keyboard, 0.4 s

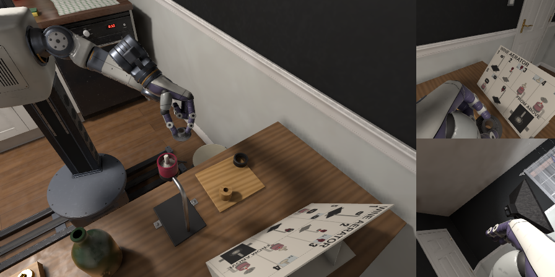R -499 169 364, 100 -5 -6, -8 -43 -90, 96, tips 15 -12 123, 21 106 124, 4 106 125, -13 107 122, -28 104 102. L -60 435 423, 12 74 -66, -98 -1 -18, 8, tips 15 -30 124, 15 -63 125, 6 -44 67, -10 -42 60, -21 -40 54. Camera 780, 1 74 67, 100 -2 0

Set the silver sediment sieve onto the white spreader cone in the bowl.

L> a29 r7 s52 e2 x8 thumb 0 -2 -1 index 1 2 -1 middle 0 -1 -2 ring -1 0 -1 little 0 -1 -1
